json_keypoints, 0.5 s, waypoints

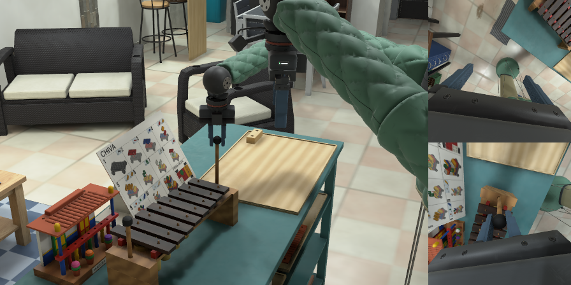R 748 -298 288, 0 -1 -100, -100 -6 0, 26. L 589 318 635, 0 0 -100, 0 -100 0, 110. Base. Camera 644 1303 1003, 6 -91 -41, -100 -7 0
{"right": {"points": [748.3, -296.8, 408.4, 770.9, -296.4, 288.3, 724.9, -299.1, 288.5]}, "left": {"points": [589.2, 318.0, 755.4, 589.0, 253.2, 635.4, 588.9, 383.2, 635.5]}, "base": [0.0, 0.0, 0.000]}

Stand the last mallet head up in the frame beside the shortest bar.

{"right": {"points": [748.8, -296.4, 396.7, 758.6, -296.8, 276.7, 738.5, -298.0, 276.7]}, "left": {"points": [589.9, 317.5, 755.2, 589.7, 252.9, 635.0, 589.6, 382.9, 635.4]}, "base": [-0.1, 0.7, 0.000]}
